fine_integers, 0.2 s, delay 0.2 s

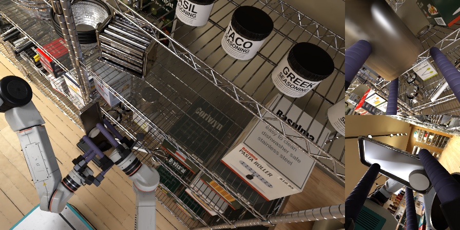R 498 38 241, -1 92 38, 87 20 -46, 82. L 504 20 76, 99 0 14, 7 -87 -49, 100. Camera 338 -263 937, 47 19 -86, 63 -76 17
49836,3812,24083,-10598,-6170,-9139,8187,50394,1978,7624,-17721,4724,-20505,10012

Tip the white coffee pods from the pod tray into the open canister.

49828,3205,24060,-9601,-5597,-9376,6692,50400,1984,7681,-17708,4709,-20520,8300
